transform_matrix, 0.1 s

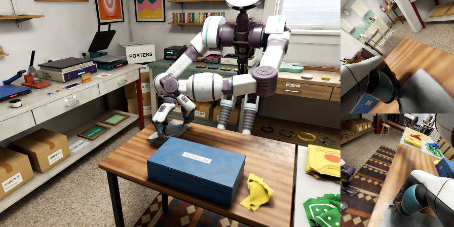R 522 -185 851, -19 -11 -98, 16 98 -14, 0, tips 19 49 154, 26 63 155, 6 62 154. L 748 -221 849, 2 17 -98, -99 16 1, 0, tips 21 -48 154, 30 -63 155, 6 -62 155. Base. Camera 1655 294 1456, -80 -42 -42, -45 89 -2
right matrix: -0.967 0.163 -0.195 0.522 0.185 0.977 -0.105 -0.185 0.173 -0.138 -0.975 0.851; gripper: 0.000; thumb: 0.019 0.049 0.154; index: 0.026 0.063 0.155; middle: 0.006 0.062 0.154
left matrix: -0.158 -0.987 0.020 0.748 -0.972 0.159 0.174 -0.221 -0.175 0.009 -0.985 0.849; gripper: 0.000; thumb: 0.021 -0.048 0.154; index: 0.030 -0.063 0.155; middle: 0.006 -0.062 0.155
base: 0.000 0.000 0.000

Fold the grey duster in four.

right matrix: -0.967 0.163 -0.195 0.523 0.188 0.974 -0.122 -0.185 0.170 -0.155 -0.973 0.848; thumb: 0.024 0.077 0.143; index: 0.028 0.045 0.148; middle: 0.007 0.057 0.151
left matrix: -0.163 -0.987 -0.006 0.749 -0.970 0.159 0.183 -0.222 -0.179 0.036 -0.983 0.846; thumb: 0.024 -0.075 0.144; index: 0.028 -0.045 0.148; middle: 0.007 -0.054 0.151
